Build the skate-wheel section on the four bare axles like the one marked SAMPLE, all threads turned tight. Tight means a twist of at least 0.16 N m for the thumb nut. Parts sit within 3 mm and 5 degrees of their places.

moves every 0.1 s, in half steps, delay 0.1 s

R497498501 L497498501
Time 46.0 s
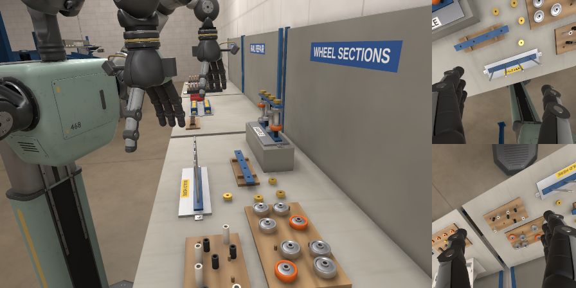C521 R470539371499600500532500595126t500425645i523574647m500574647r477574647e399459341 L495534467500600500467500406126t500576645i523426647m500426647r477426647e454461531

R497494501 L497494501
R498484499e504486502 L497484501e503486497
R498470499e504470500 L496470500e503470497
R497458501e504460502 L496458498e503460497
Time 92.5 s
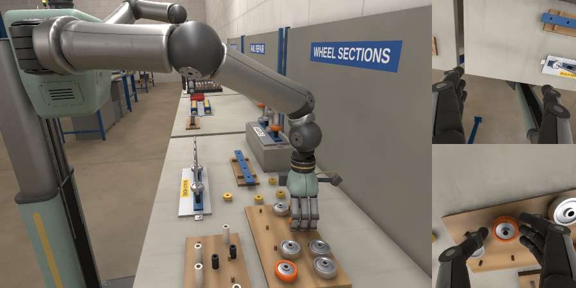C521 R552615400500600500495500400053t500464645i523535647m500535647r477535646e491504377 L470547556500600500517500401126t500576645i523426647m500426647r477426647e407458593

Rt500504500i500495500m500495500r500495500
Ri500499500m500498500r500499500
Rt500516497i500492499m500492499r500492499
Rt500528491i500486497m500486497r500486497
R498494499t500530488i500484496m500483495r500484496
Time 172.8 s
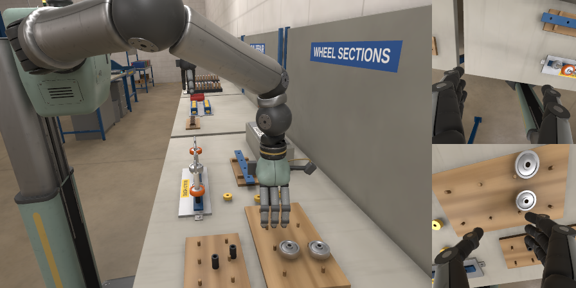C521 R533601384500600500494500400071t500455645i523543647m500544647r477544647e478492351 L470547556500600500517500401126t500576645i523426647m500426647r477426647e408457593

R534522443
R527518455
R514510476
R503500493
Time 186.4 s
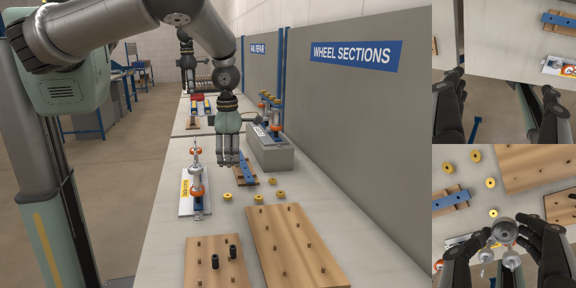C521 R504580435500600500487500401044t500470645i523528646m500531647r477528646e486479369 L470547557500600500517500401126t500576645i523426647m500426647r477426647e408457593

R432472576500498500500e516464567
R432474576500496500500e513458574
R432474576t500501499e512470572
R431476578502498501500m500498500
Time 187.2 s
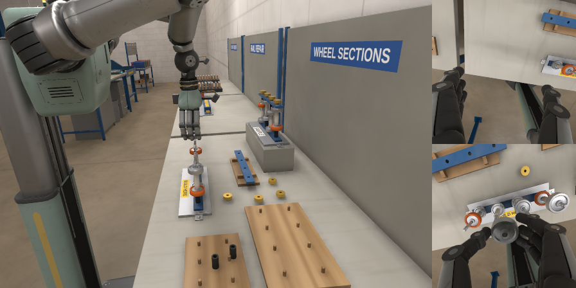C521 R476571468500600500490500401045t500469645i523528646m500531647r477528646e490470402 L470547557500600500517500401126t500576645i523426647m500426647r477426647e408457593

R482498517
R496498500502500501500i500499500m500496499
Rt500502500
Rt500501500i500501500m500496499
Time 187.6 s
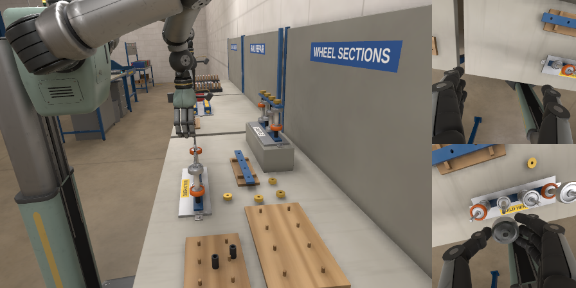C521 R474571470500600500490500400044t500471645i523526646m500532647r477527646e490470404 L470547557500600500517500401126t500576645i523426647m500426647r477426647e408457593

Rr500501500
R501500498t500501500m500497499
R516516498498500504500i500501500
R531530498498500506500
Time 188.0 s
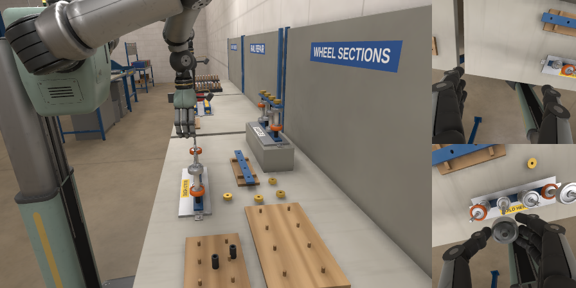C521 R475572470499600499490499400044t500470645i523527646m500531647r477528646e491472404 L470547557500600500517500401126t500576645i523426647m500426647r477426647e408457593

R525530497498500504500m500497500
R510522497499500502500
R499516497
R494516498t500501500
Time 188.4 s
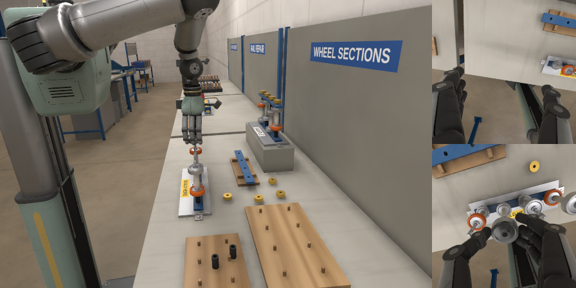C521 R479578470497600498490498400044t500470645i523528646m500531647r477528646e492475405 L470547557500600500517500401126t500576645i523426647m500426647r477426647e408457593

R494526498502500496500
R499536497503500493500e504516506
R499540497
R499534497
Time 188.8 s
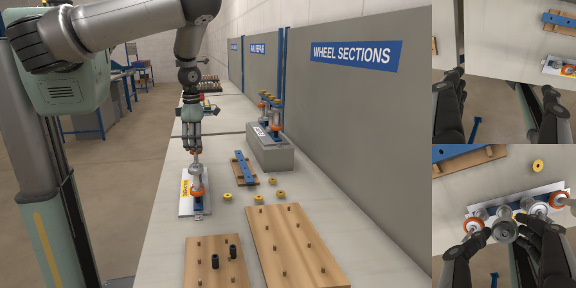C521 R479585470500600500490500400045t500469645i523528646m500531647r477528646e493479407 L470547557500600500517500401126t500576645i523426647m500426647r477426647e408457593

R499520497
R498506499503500499500
R496500498
hold
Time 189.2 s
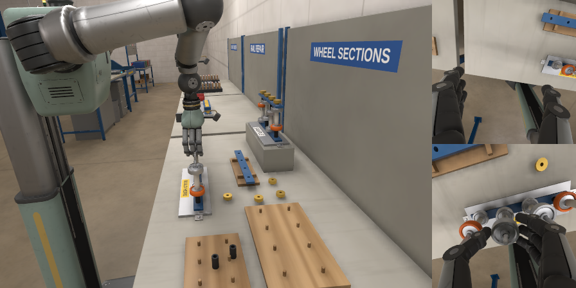C521 R479588470500600500490500400045t500469645i523528646m500531647r477528646e493481407 L470547557500600500517500401126t500576645i523426647m500426647r477426647e408457593

hold
R499498497t500501500m500498500
R499496497t500501500m500499500
Rt500499500m500501500
Ri500501500r500501500
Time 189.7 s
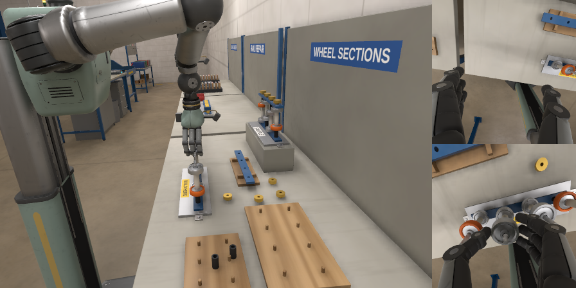C521 R479588470500600500490500400045t500469645i523528646m500532647r477528646e493481406 L470547557500600500517500401126t500576645i523426647m500426647r477426647e408457593

R497496497t500498500i500502500m500501500r500502500
R497488497t500498500i500503500m500502500r500503500
R499460497t500495500i500505500m500504500r500505500
R499434491t500493500i500507500m500506500r500507500
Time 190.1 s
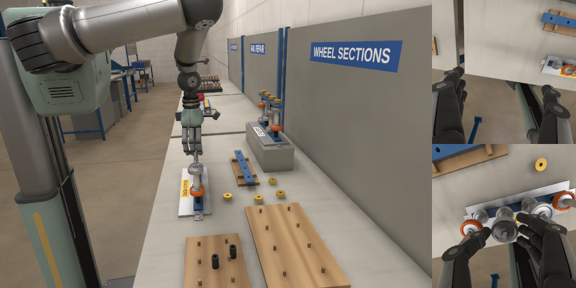C521 R479584470500600501490501400049t500467645i523530646m500534647r477530646e493479405 L470547557500600500517500401126t500576645i523426647m500426647r477426647e408457593

R504430458m500504499
R510446424m500501499
R512470401500502500500i500502500
R514490391m500499500e479490398
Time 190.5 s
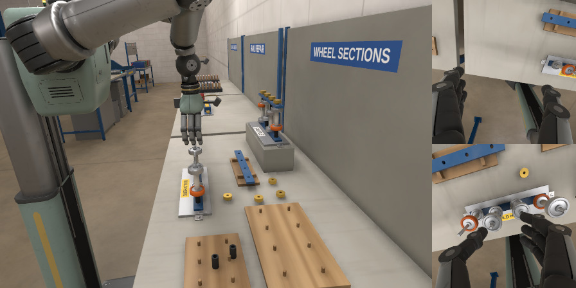C521 R481573457501600501490501401058t500462645i523536646m500537646r477536646e490472389 L470547557500600500517500401126t500576645i523426647m500426647r477426647e408457593

R517502390
R515508394t500500499
R514516393497502501500
R513520395
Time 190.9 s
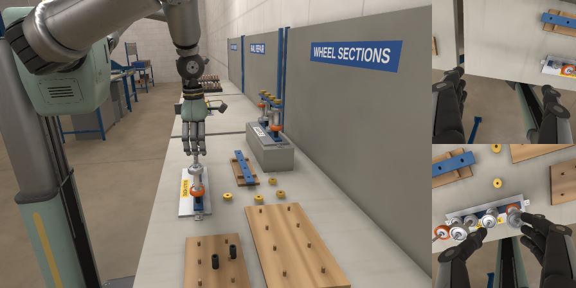C521 R484574433500600501489501401057t500462645i523536646m500536646r477536646e483473365 L470547557500600500517500401126t500576645i523426647m500426647r477426647e408457593

R515522394e452524407
R515526394e446524411
R513530395498502499500e444530416
R514532398e443534427
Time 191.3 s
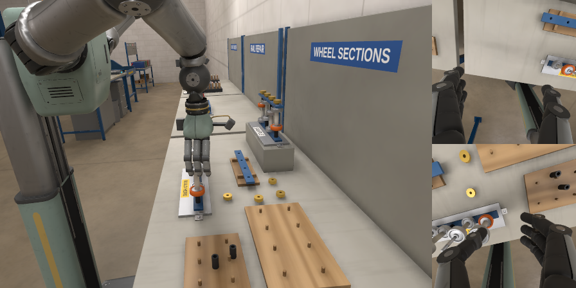C521 R488580410500600500488500401057t500462644i523536646m500536646r477536646e471479345 L470546556500600500517500401126t500576645i523426647m500426647r477426647e408457593

R513536399500502500500e439532434
R514538402500502500500
R513540404
R513546406498502499500
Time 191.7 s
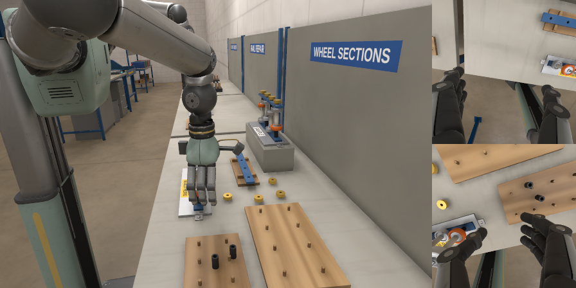C521 R492589389500600501487501401057t500462644i523536646m500536646r477536646e457487331 L470546556500600500517500401126t500576645i523426647m500426647r477426647e408457593

R512552408e452546465
R512552414e458544472
R507546429
R505534450
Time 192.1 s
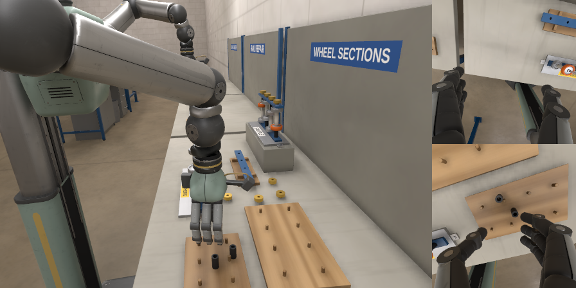C521 R494600370500600500486500401057t500462644i523536646m500536646r477536646e447496325 L470546556500600500517500401126t500576645i523426647m500426647r477426647e408457593

R502518473
R500504494
hold
hold
